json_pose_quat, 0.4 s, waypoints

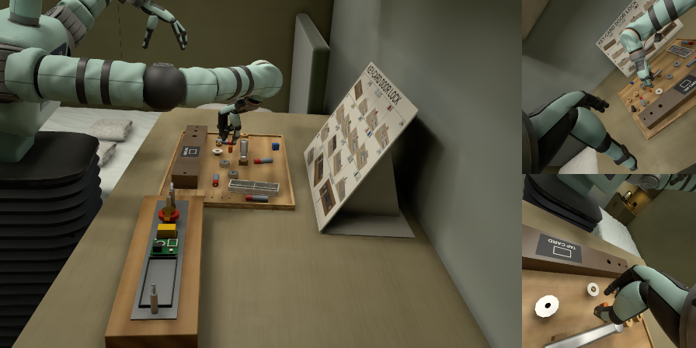R 553 -20 877, -1 -1 -100, -65 76 0, 13, tips 13 21 104, 13 57 105, 5 37 62. L 384 133 1084, 0 0 -100, -100 0 0, 81, tips 13 10 103, 18 -89 104, 3 -90 105. Base. Camera 474 -1218 1327, 13 90 -41, 99 -12 5
{"right": {"position": [0.553, -0.020, 0.877], "rotation": [0.008, 0.348, -0.938, 0.003], "gripper": 0.013, "thumb": [0.013, 0.021, 0.104], "index": [0.013, 0.057, 0.105], "middle": [0.005, 0.037, 0.062]}, "left": {"position": [0.384, 0.133, 1.084], "rotation": [0.002, -0.707, 0.707, -0.001], "gripper": 0.081, "thumb": [0.013, 0.010, 0.103], "index": [0.018, -0.089, 0.104], "middle": [0.003, -0.090, 0.105]}, "base": [0.000, 0.000, 0.000]}

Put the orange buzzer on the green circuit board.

{"right": {"position": [0.561, 0.007, 0.868], "rotation": [-0.001, 0.335, -0.942, 0.000], "index": [0.013, 0.056, 0.105]}, "left": {"rotation": [-0.001, -0.707, 0.707, 0.000]}}
